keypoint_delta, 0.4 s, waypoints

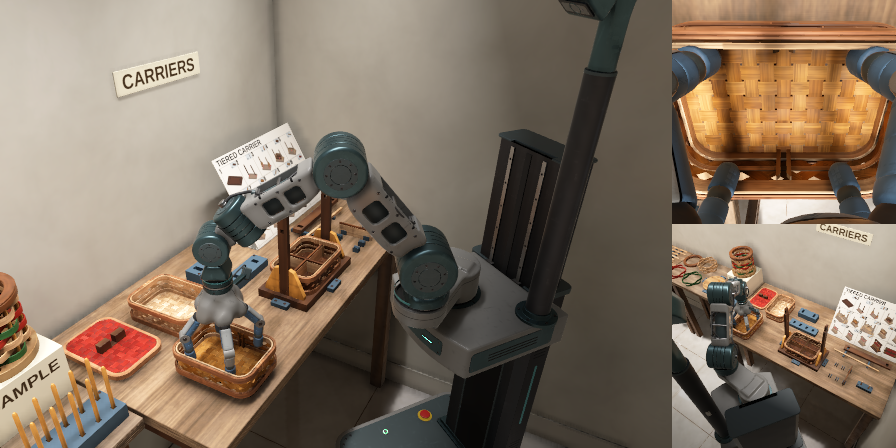R -223 774 837, 0 100 0, 34 0 -94, 122, tips 0 -71 158, 70 0 158, 0 70 158, -70 0 158. Base. Camera 1646, 1 49 87, 100 -2 0

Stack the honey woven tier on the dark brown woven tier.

R575466541527500536476500467t500487497i516500497m500515496r482500497 B500500500
